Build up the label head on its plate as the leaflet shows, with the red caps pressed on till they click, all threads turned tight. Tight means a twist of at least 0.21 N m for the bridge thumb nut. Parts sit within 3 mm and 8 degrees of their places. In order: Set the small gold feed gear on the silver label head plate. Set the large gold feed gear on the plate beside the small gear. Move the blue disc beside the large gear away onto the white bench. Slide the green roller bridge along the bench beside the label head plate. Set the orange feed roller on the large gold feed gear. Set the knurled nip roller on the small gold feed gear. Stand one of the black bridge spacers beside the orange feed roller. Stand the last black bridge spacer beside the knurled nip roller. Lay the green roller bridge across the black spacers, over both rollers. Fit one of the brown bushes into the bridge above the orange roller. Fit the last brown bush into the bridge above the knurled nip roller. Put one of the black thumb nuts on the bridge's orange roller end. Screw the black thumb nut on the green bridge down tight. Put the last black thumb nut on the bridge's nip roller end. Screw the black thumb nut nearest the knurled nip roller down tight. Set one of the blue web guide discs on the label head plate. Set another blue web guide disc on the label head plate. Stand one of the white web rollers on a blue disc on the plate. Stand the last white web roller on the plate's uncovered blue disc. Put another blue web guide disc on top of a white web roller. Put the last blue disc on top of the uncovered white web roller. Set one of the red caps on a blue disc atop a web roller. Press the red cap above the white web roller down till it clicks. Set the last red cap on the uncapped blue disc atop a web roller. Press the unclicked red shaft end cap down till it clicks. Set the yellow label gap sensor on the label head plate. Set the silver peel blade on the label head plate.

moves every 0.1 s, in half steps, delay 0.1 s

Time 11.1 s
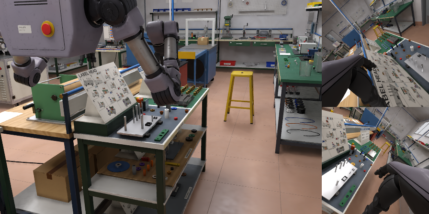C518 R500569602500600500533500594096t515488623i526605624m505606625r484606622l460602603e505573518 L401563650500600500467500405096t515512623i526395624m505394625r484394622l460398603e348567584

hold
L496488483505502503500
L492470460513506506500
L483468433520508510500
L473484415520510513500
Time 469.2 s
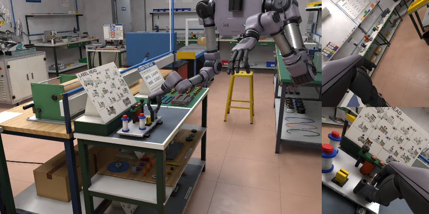C518 R488638665492600498407493535015t515532624i522563626m505561625r489541563l473538558e579583707 L580561551502598479576512564096t515512623i526395624m505394625r484394622l460398603e658571579

hold
hold
R506482501500494500500t500498500i500501500m500502500
R513460506501488498500t500495500i500505500m500505500
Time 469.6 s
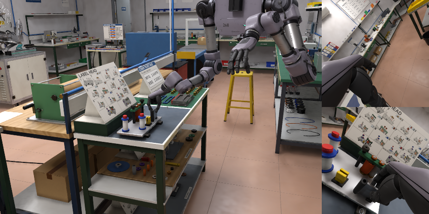C518 R488638665492600498406493535013t515533624i522561626m505561625r489540566l473538559e579583707 L580561551502598479576512564096t515512623i526395624m505394625r484394622l460398603e658571579

R521444511502480497500t500492500i501508500m500508500
R528436512502472497500t500490500i501511500m500510500
R535430515503466495500t500489500i501511500m500511500
R537430516503464495500t500488500i501511500m500511500
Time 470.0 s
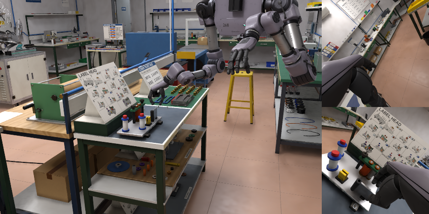C518 R493626667494600498402494518032t515524625i523571626m505570625r489540566l473538559e585582711 L580561551502598479576512564096t515512623i526395624m505394625r484394622l460398603e658571579

R535436515501466494500t500491500i501508500m500509500
R535438515501466494500t500494500
R531448515502470497500
R524460510504476498500i500501500
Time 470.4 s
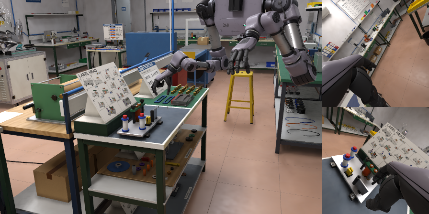C518 R500614669498600499400498496051t515514625i523580626m505580625r489540566l473538559e591579717 L580561551502598479576512564096t515512623i526395624m505394625r484394622l460398603e658571579

R516474508502482497500
R511486505501488498500
R505494503501494498500
R504496500
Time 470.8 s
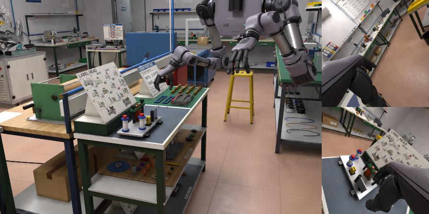C518 R504607671499600500402499482053t515513625i524581626m505581625r489540566l473538559e593578721 L580561551502598479576512564096t515512623i526395624m505394625r484394622l460398603e658571579

hold
R500500500
hold
hold
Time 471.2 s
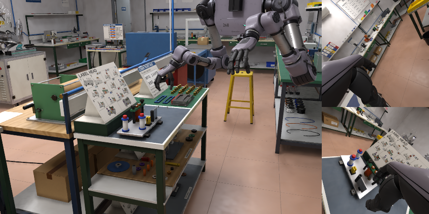C518 R504607671500600501402500482053t515513625i524581626m505581625r489540566l473538559e593578721 L580561551502598479576512564096t515512623i526395624m505394625r484394622l460398603e658571579

hold
hold
hold
hold
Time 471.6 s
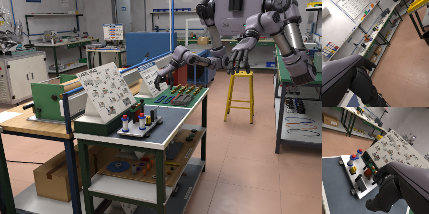C518 R504607671500600500402500482053t515513625i524581626m505581625r489540566l473538559e593578721 L580561551502598479576512564096t515512623i526395624m505394625r484394622l460398603e658571579

hold
hold
hold
hold
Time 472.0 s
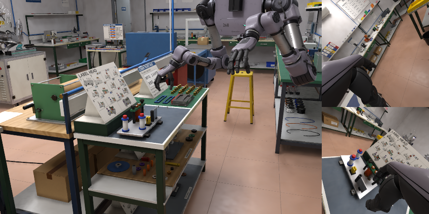C518 R504607671500600500402500482053t515513625i524581626m505581625r489540566l473538559e593578721 L580561551502598479576512564096t515512623i526395624m505394625r484394622l460398603e658571579

done
